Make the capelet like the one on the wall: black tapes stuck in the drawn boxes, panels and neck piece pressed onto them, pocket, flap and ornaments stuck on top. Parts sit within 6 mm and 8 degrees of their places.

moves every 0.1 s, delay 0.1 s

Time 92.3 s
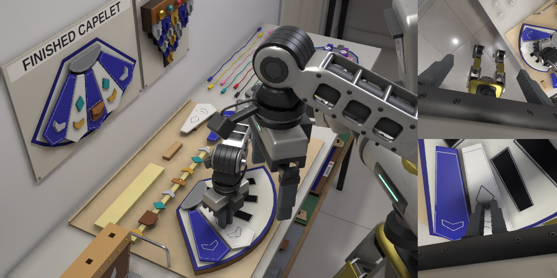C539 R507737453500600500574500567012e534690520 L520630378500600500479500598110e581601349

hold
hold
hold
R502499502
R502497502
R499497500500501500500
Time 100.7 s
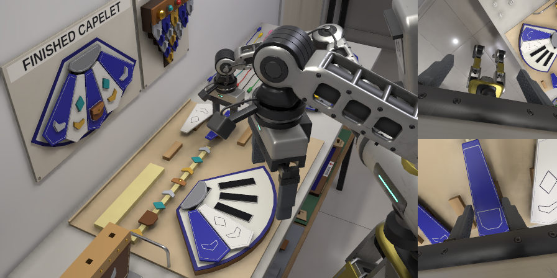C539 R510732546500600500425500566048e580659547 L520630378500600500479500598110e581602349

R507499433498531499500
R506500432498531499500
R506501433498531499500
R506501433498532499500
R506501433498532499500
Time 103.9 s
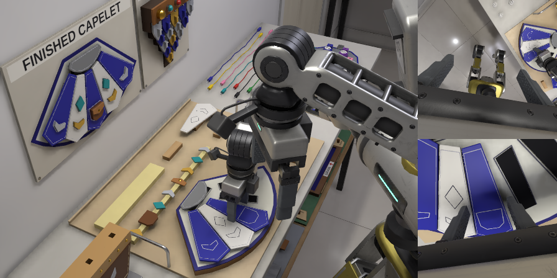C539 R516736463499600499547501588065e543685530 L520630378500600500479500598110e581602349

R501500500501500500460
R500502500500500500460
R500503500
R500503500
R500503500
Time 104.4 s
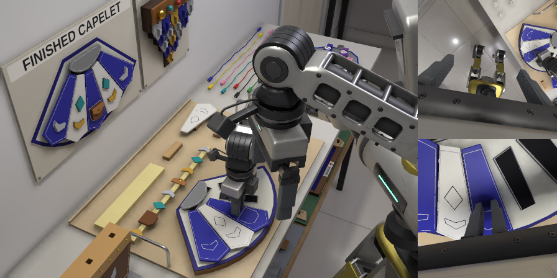C539 R516737464500600500547500588013e543685530 L520630378500600500479500598110e581602349

R500503500
hold
R501502501
hold
R501502502
hold
R502502503
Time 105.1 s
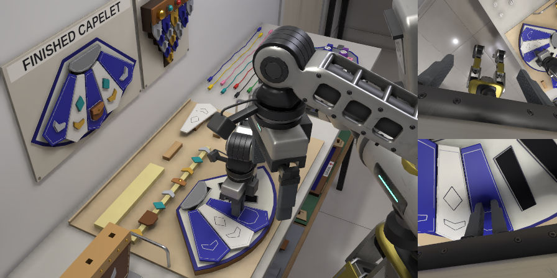C539 R516737464499600500547500588013e543685530 L520630377500600500479500598110e581602349

hold
R502502503
hold
R502502503
hold
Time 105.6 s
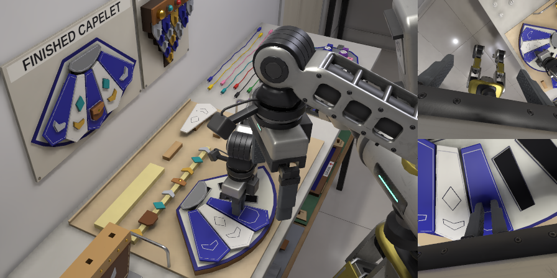C539 R516737464499600500547501588013e544685531 L520630377500600500479500598110e581602349

R502503504
hold
R502503504
R502503504
hold
hold
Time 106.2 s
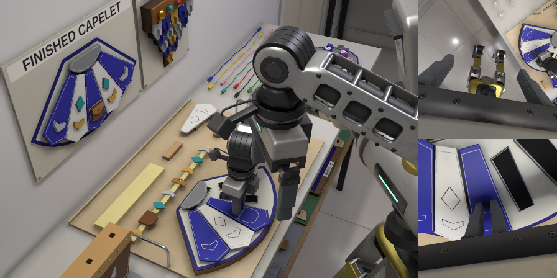C539 R516737465499600499547501588013e544685532 L520630377500600500479500598110e581602349

hold
R501497505501499499500
R500492510501497499500
R494490523500490500500
R489493539500483500540
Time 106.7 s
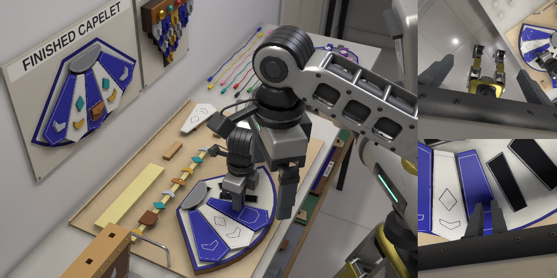C539 R515734470500600500541500591013e548682534 L520630378500600500479500598110e581602349

R485496552500478500540
R484499560500475500540
R483500562500474499522
R483500562500474499500
R483500562500473500500
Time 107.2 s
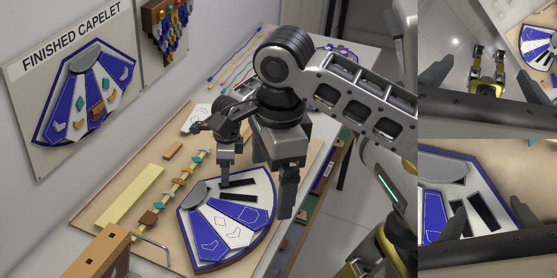C539 R507733502501600500497500600075e564671544 L520630378500600500479500598110e581602349

R483500562500473500500
R483499562500473500500
R483500562500473500500
R483500562500473500500
R483500561501473500500
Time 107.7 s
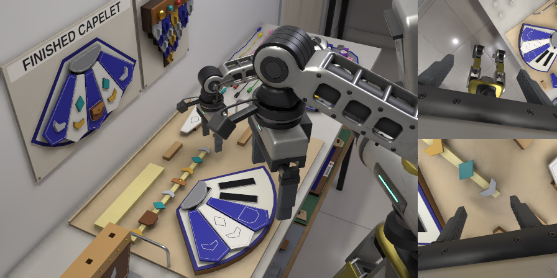C539 R499733533501600499454501589075e569668545 L520630378500600500479500598110e581602349

R483500561501473501500
R482501560500474501500
R483502555501476500500
R486503546501479500500e469511486
R491504532501485500500
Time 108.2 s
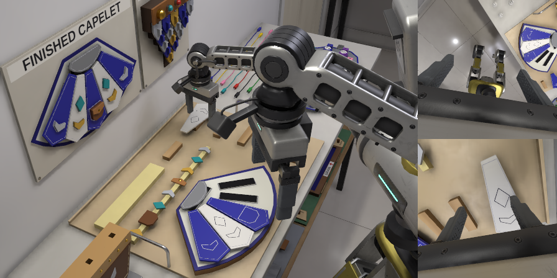C539 R490734567501600499417501555075e556675540 L520630378500600500479500598110e581601349

R494504518501491500500
R496504507
hold
hold
hold
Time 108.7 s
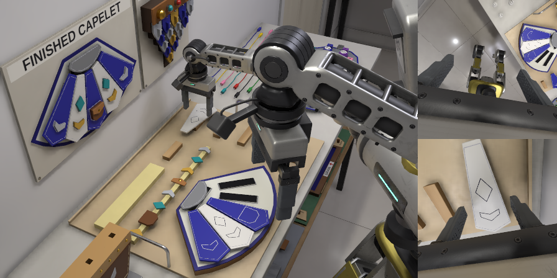C539 R488735572501600500413501549075e551676537 L520630378500600500479500598110e581601349

R500505500
R500510499
R500511499
R500510499
R500507499
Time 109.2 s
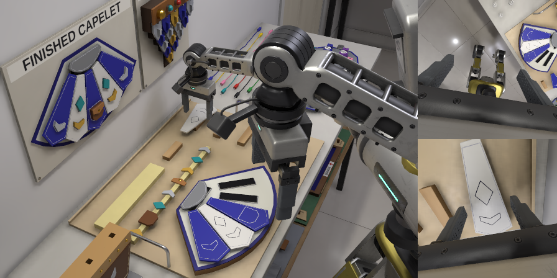C539 R488739572501600500413501549075e550677537 L520630378500600500479500598110e581601349

hold
R500501500
R500500500500500500470
hold
hold
hold
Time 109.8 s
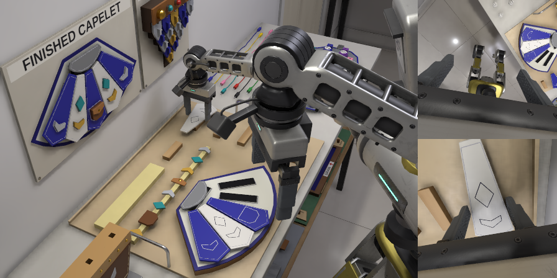C539 R488740572501600500413501549057e550678537 L520630378500600500479500598110e581601349

hold
hold
hold
R500493499
R501486496500501500495
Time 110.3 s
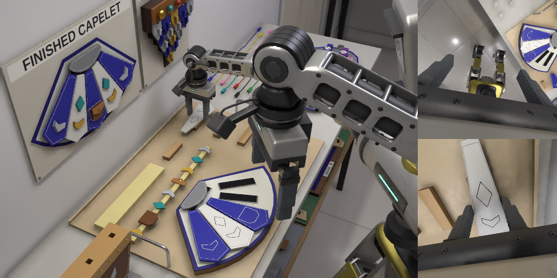C539 R488740572501600500413501549049e551677537 L520630378500600500479500598110e581601349

R506482484500507500500
R512482469500512500500
R517488455499516499500
R521494444498520499500
R524499437498523498500
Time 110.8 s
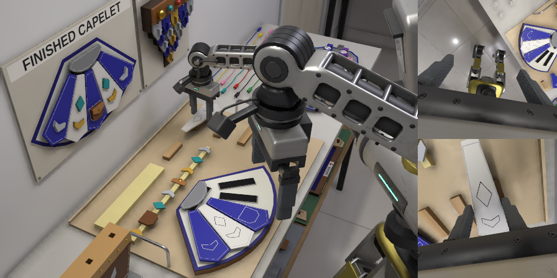C539 R494732556501600500424501565049e565670544 L520630378500600500479500598110e581601349

R525500435498524498500
R525501435498524498500
R524501435497524499500
R524500434497524499500
R524500434498525499500
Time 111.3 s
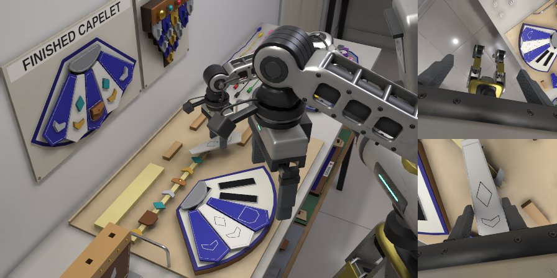C539 R507732521503600496460504591049e573664546 L520630378500600500479500598110e581601349

R524501435498524499500
R523501435498524500500
R521501440498522500500
R519502447498520499500
R514504461498515499500
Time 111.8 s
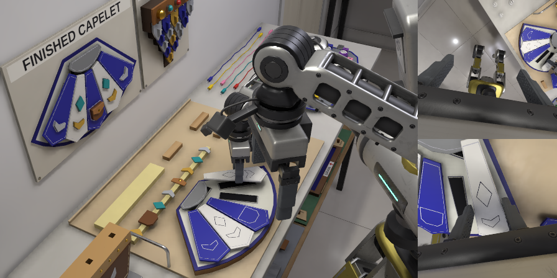C539 R519732487501600493502507600049e565671544 L520630378500600500479500598110e581601349

R508506476498509500500
R504505489499504500500
hold
hold
R499503500
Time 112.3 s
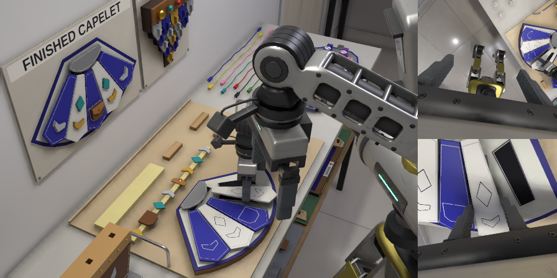C539 R522734478500600491514509599049e562674543 L520630378500600500479500598110e581601349

R499506499499501500500
R499507499
R500506500
R500504500
R500502500500500500516
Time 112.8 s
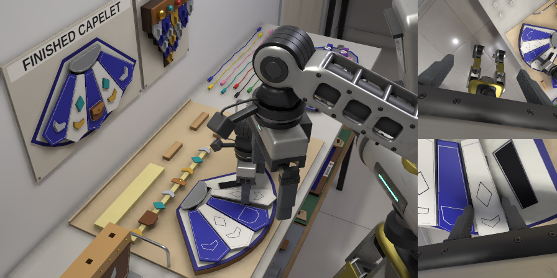C539 R522737477500600490514510598049e561674542 L520630378500600500479500598110e581601349

hold
hold
hold
R499499500501500500500
R497497501506500500500e489505495
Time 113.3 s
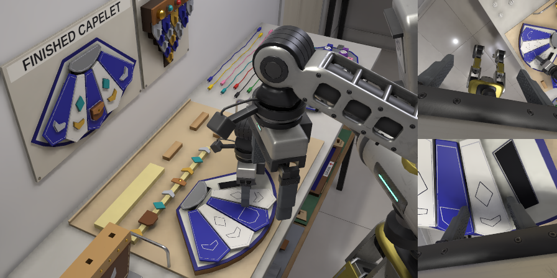C539 R522737477501600491514509599065e561675542 L520630378500600500479500598110e581601349

R494496501510500500500
R495496500507500500500
R499498500502500500460
R500500500500500500460
R500501500500500500460
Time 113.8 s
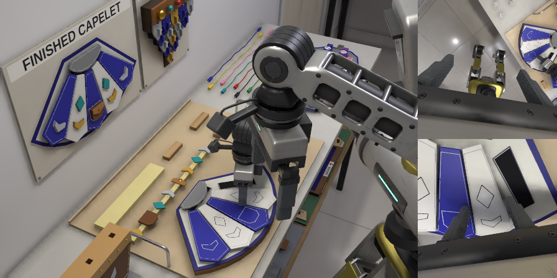C539 R520736478501600500514500599047e556677540 L520630378500600500479500598110e581601349

R500503500500500500481
R501504500
R501503500
R500502500
R500502501
hold
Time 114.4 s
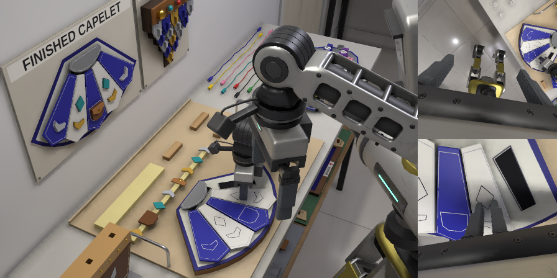C539 R520737478500600500514500599013e556678540 L520630377500600500479500598110e581601349

R500502502
hold
R500502503
hold
R500502503
R501502503
R501502503
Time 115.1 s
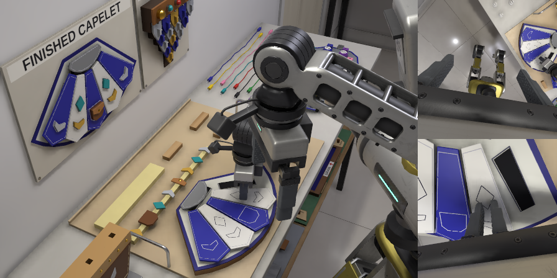C539 R520737478500600500514500599013e557677540 L520630377500600500479500598110e581601349

R501502503
R501502503
R501502504
hold
R500502503
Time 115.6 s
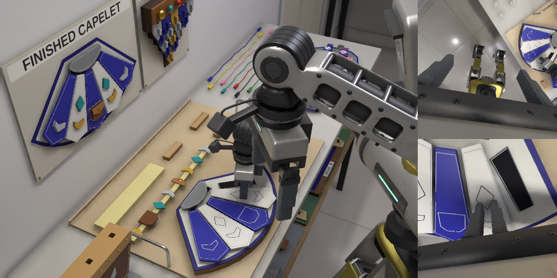C539 R520737479500600500514500599013e558676541 L520630377500600500479500598110e581601349

hold
hold
R500499503
R500497503
R500497500501500500500
R500499498
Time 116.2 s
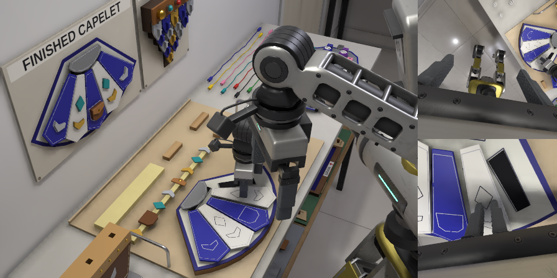C539 R520737480501600500515500599013e558676541 L520630378500600500479500598110e581601349

R500502498
R500504500
R500504500
R500503500
R500503500
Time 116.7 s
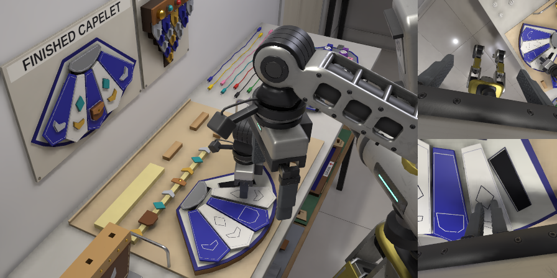C539 R521737479500600501514499599013e557677541 L520630378500600500479500598110e581601349

R500503499
hold
R500503498
hold
R500503497
hold
R499503496
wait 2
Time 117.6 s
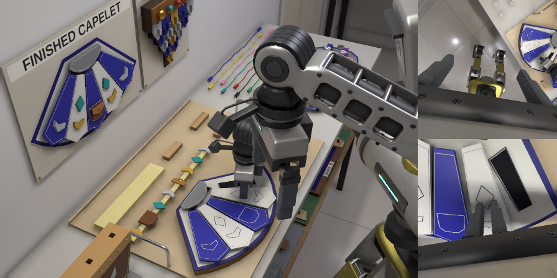C539 R520737479500600501515499599013e557677540 L520630378500600500479500598110e581601349

R500503496
hold
R500503496
hold
R500503496
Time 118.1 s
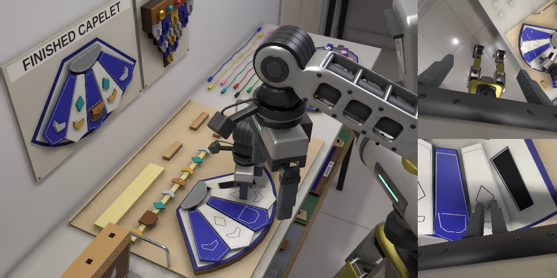C539 R520737478500600501515499599013e556678540 L520630378500600500479500598110e581601349

hold
R500503496
hold
R500504496
hold
R499504495
